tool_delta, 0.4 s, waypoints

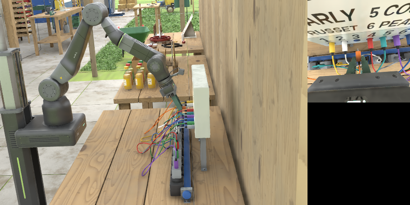R 81 596 1756, 42 90 -4, -9 0 -100, 15. Base. Camera 794, -2 31 95, 100 7 0

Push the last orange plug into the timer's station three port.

R514500505500499500486 B500500500
